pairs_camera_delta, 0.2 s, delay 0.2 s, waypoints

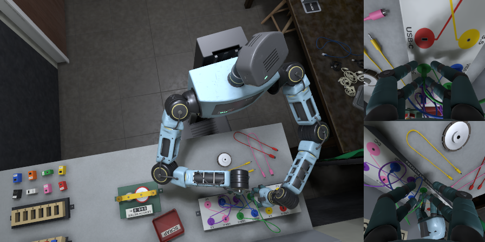R 260 298 1002, 22 37 90, 51 -83 22, 31, tips 19 -23 131, 19 23 131, -19 24 131, -19 -24 131. L 365 374 1076, -25 30 92, 18 95 -26, 23, tips 19 19 131, 19 -20 131, -19 -9 130, -19 8 130. Base. Camera 1209, 0 -25 -97

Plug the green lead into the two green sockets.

R: position x=+0 y=+2 z=+1 rotation rx=-0.4 ry=-0.2 rz=+0.0 grip=+1 thumb thumb_x=+0 thumb_y=+0 thumb_z=+0 index index_x=+0 index_y=+0 index_z=+0 middle middle_x=+0 middle_y=+0 middle_z=+0 ring ring_x=+0 ring_y=+0 ring_z=+0 | L: position x=+0 y=+1 z=+10 rotation rx=+0.1 ry=+0.9 rz=-0.2 grip=-1 thumb thumb_x=+0 thumb_y=+0 thumb_z=+0 index index_x=+0 index_y=+0 index_z=+0 middle middle_x=+0 middle_y=+9 middle_z=-2 ring ring_x=+0 ring_y=-10 ring_z=-4 | base forward=+0 left=+0 turn_left=+0.0
